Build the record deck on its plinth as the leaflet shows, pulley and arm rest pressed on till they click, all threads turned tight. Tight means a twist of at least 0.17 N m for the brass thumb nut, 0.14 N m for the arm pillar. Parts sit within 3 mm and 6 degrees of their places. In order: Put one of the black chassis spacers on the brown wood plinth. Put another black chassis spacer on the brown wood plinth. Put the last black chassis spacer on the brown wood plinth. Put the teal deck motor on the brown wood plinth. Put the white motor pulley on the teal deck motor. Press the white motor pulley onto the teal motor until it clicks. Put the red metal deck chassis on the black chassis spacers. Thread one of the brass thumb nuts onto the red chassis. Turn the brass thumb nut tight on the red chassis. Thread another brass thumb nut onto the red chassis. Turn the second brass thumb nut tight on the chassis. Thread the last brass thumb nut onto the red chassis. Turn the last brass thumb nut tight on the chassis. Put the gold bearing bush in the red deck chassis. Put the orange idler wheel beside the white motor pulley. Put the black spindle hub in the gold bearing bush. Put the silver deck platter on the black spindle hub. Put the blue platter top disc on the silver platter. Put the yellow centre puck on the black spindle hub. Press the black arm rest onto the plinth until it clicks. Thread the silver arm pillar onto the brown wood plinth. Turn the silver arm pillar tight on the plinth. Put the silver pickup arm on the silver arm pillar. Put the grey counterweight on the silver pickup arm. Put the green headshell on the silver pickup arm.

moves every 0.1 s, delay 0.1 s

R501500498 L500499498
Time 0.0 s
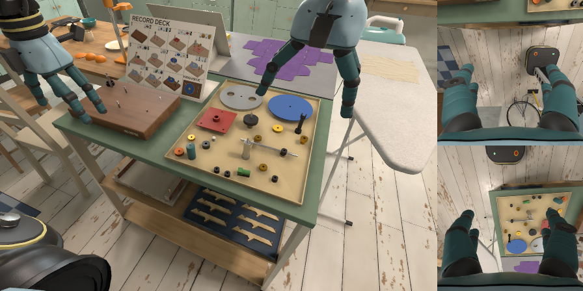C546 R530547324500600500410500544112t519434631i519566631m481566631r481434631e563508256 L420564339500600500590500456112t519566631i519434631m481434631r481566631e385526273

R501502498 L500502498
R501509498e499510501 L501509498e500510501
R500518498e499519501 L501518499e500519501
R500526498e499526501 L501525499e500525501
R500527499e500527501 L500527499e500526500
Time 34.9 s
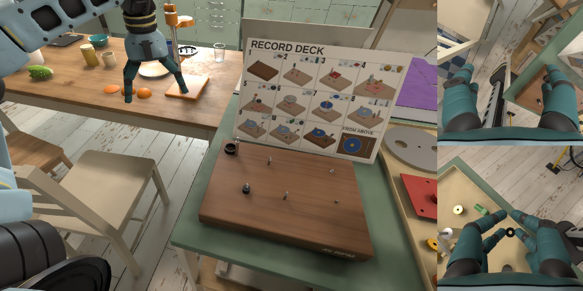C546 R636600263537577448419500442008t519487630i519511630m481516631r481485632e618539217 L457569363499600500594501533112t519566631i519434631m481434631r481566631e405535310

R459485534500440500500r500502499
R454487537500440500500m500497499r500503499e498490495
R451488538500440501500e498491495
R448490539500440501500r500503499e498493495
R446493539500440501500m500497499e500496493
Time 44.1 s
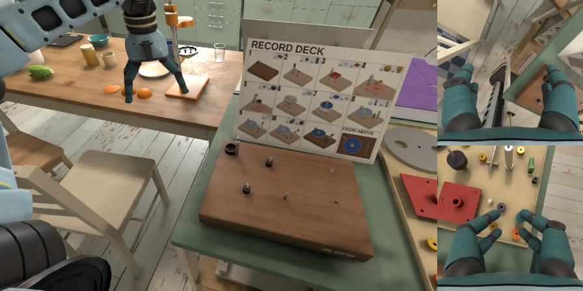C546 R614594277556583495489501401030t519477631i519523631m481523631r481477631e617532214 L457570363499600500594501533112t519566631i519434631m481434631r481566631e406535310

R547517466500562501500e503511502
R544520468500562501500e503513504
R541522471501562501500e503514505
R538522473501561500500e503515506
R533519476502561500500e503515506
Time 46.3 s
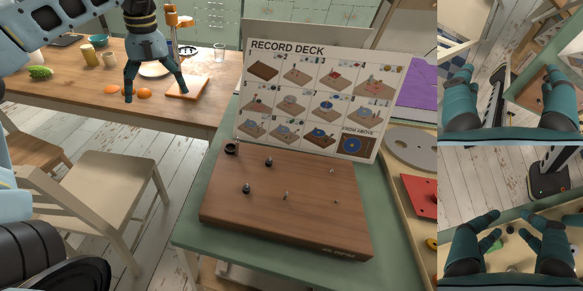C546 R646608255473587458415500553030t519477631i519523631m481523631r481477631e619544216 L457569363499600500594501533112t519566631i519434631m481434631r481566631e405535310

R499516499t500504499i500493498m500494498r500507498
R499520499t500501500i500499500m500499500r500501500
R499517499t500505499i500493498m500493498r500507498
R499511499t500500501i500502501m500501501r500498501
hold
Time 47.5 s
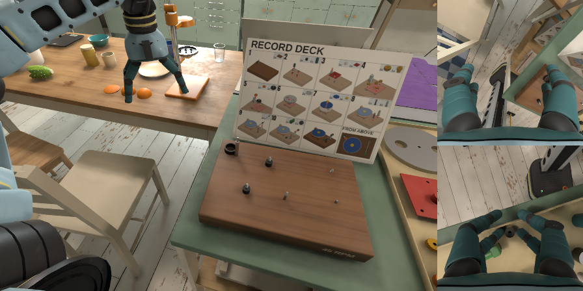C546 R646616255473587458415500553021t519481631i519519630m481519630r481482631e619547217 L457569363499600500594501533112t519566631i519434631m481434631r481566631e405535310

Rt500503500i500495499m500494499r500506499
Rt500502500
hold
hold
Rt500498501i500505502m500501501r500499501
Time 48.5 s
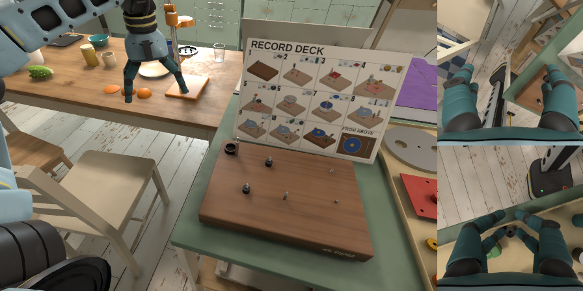C546 R646616255473587458415500553014t519485631i519515631m481516631r481484631e619547217 L457569363499600500594501533112t519566631i519434631m481434631r481566631e405535310

Rt500504499i500493498m500491497r500509497
Ri500492498
Rt500504499m500492497r500509497
R499493499t500498501i500504501m500499500r500501500
R499483499i500505502
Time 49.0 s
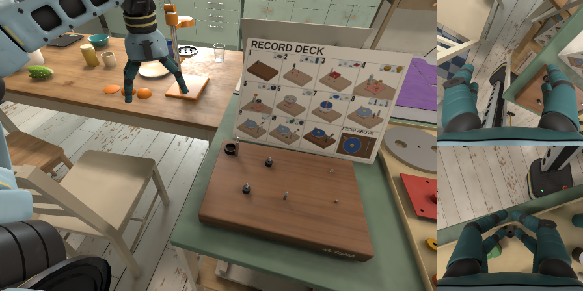C546 R646616255473587458415500553003t519489630i519508629m481514631r481485631e619547217 L457569363499600500594501533112t519566631i519434631m481434631r481566631e405535310

R499474499i500505502
R499470499m500498500r500502500
R499475499
R499485499m500497500r500503499
hold
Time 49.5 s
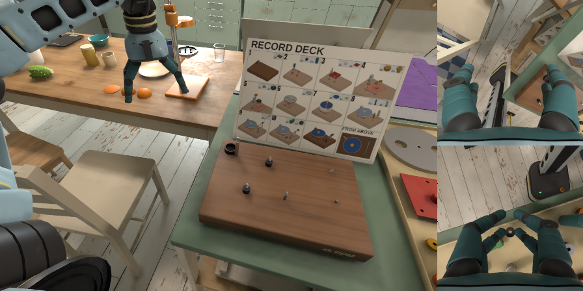C546 R646605255474587458415500553011t519486631i519513631m481515632r481485632e619544215 L457569363499600500594501533112t519566631i519434631m481434631r481566631e405535310

Rr500504499
Rm500497499
Rm500496499
R493496500r500504499
R482491503500498500500m500496498
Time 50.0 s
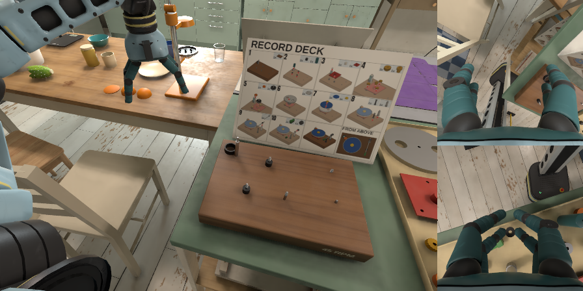C546 R645605255473587458415500553011t519486631i519513631m481515632r481485632e619543215 L457569363499600500594501533112t519566631i519434631m481434631r481566631e405535310

R464486508500496500500m500496498
R445483512500493500500e499490490
R431481517500490501500m500495498r500505498e498488496
R425481522500486501500e496485508
R424487528500484501500
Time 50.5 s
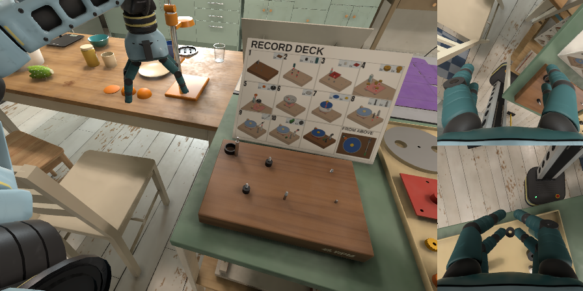C546 R628599259478587456411501546011t519486631i519513631m481515631r481485632e619540211 L457569363499600500594501533112t519566631i519434631m481434631r481566631e405535310

R426498534500484501500r500505498
R428507538500486502500
R429512540500488502500r500506498
R429511542500491502500
R429508543501493501500m500495498
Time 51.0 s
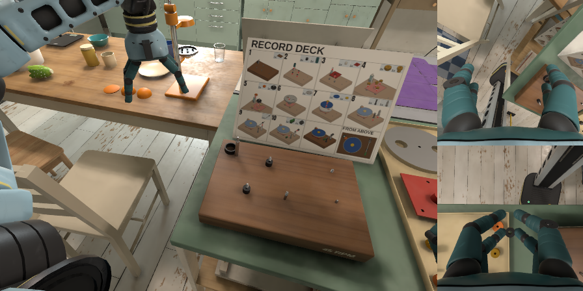C546 R595598274489587451403501524011t519486631i519513631m481515631r481485631e615535227 L457569363499600500594501533112t519566631i519434631m481434631r481566631e405535310

R429503544501494501500e465498559
R429498544501495501500m500494498e458499558
R430494545501495501500e451500555
R431490545501496501500r500507497
R434488544501497501500
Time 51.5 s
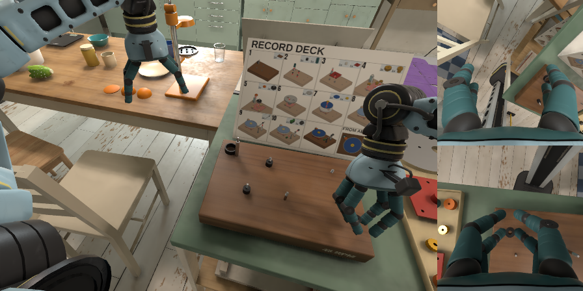C546 R561599296495586449401501513011t519486631i519513631m481514631r481485631e598534254 L457569363499600500594501533112t519566631i519434631m481434631r481566631e406535310

R437487541502498501500
R446491535r500507498
R458496527m500493498
R473500517501500501500
hold
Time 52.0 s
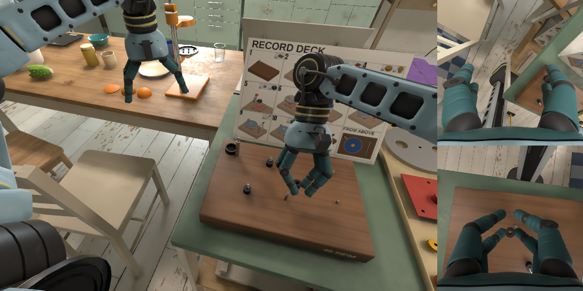C546 R536594313495586450401501510011t519486631i519513631m481515631r481486631e572538270 L457569363499600500594501533112t519566631i519434631m481434631r481566631e406535310

R496501501
hold
hold
hold
Rm500492498r500508497
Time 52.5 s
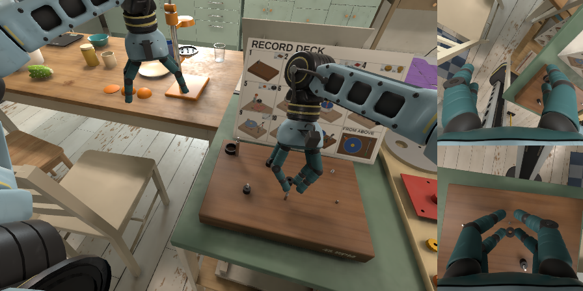C546 R534595314495587450401500510011t519486631i519513631m481515631r481486631e568539271 L457569363499600500594501533112t519566631i519434631m481434631r481566631e406535310

hold
R502500498
hold
Rm500492497
hold
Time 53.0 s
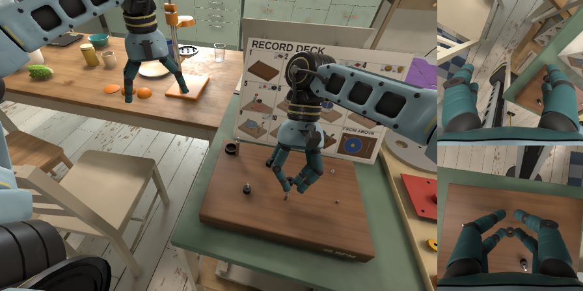C546 R534595314495587450401500510011t519486631i519513631m481514632r481486631e568539271 L457569363499600500594501533112t519566631i519434631m481434631r481566631e406535310

hold
R500502491500500502500r500509497
R499505484500500503500
R500508485
R500509491
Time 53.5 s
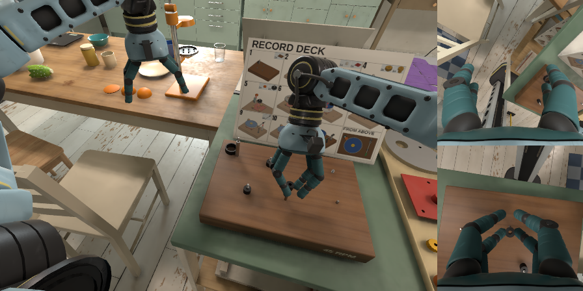C546 R534596311493586450401498510011t519486631i519513631m481514632r481486631e571539270 L457569363499600500594501533112t519566631i519434631m481434631r481566631e406535310

R500507497m500492496
hold
hold
hold
hold
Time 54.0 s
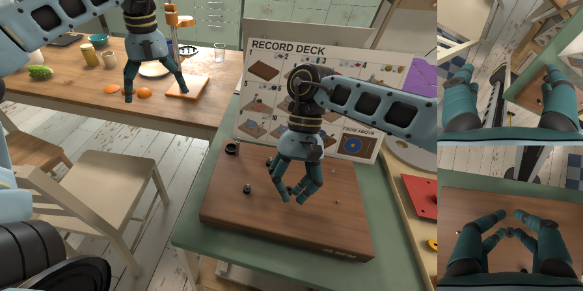C546 R534599310493586450401498510011t519486631i519513631m481514631r481486631e573540270 L457569363499600500594501533112t519566631i519434631m481434631r481566631e406535310

Rm500491497r500510497
R501504498
R500511498
R501516498
R500517499r500510496
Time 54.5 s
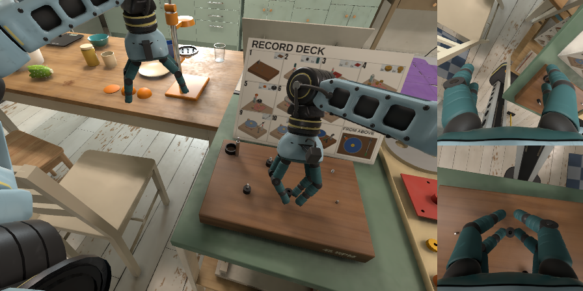C546 R534601310493586450401498510011t519486631i519513631m481514631r481486631e573540270 L457569363499600500594501533112t519566631i519434631m481434631r481566631e406535310

R500513499
R500506498501500500500m500491497
hold
Rm500490497
hold
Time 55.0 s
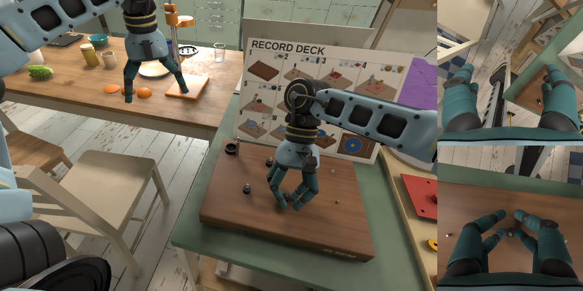C546 R534605310493587450401498510011t519486631i519513631m481515631r481486631e573542270 L457569363499600500594501533112t519566631i519434631m481434631r481566631e406535310

hold
Rt500488500i500512500m500503498r500496497
Rt500486500i500515500m500508498r500492497
Rm500510499r500490498
Rm500510500r500490500
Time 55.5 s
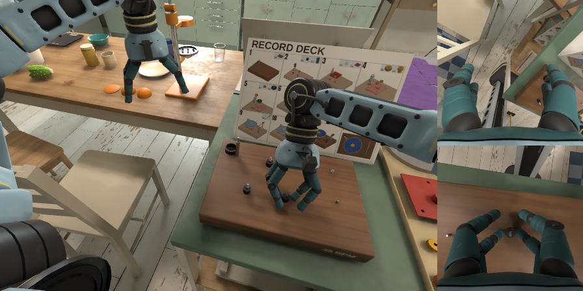C546 R534605310493587451401497510033t519475631i519524631m481519630r481482629e573542270 L457569363499600500594501533112t519566631i519434631m481434631r481566631e406535310

R501500499m500508501r500492502
Ri500501500
hold
hold
R500493498
R500483498
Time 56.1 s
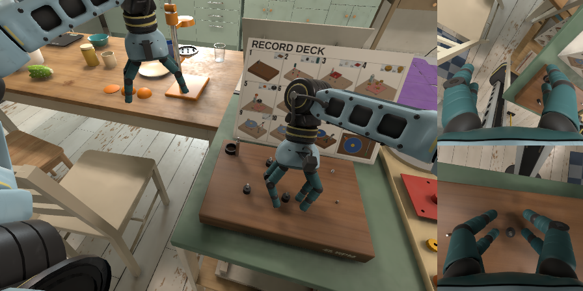C546 R534605310493587451401497510040t519472631i519528631m481528631r481472631e573543270 L457569363499600500594501533112t519566631i519434631m481434631r481566631e406535310

R500479493
R500484484
R501494469499498500500
R503501452499495500500
R506506437498493500500
